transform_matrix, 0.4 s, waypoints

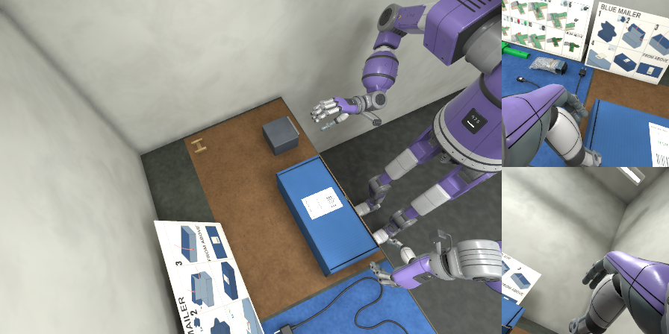R 367 -259 200, 91 -2 -41, 41 -7 91, 60, tips 15 9 124, 21 84 125, 4 84 125, -12 85 122. L 447 198 224, 0 -64 -77, -82 -44 37, 60, tips 15 -9 124, 21 -84 125, 4 -84 125, -12 -85 122. Base. Camera 745 205 1020, -10 -45 -89, -91 40 -10
right matrix: 0.048 0.413 0.910 0.367 0.997 -0.072 -0.020 -0.259 0.057 0.908 -0.415 0.200; gripper: 0.060; thumb: 0.015 0.009 0.124; index: 0.021 0.084 0.125; middle: 0.004 0.084 0.125; ring: -0.012 0.085 0.122
left matrix: 0.577 -0.817 -0.005 0.447 -0.629 -0.440 -0.641 0.198 0.522 0.373 -0.767 0.224; gripper: 0.060; thumb: 0.015 -0.009 0.124; index: 0.021 -0.084 0.125; middle: 0.004 -0.084 0.125; ring: -0.012 -0.085 0.122
base: 0.000 0.000 0.000

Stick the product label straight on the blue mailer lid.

done
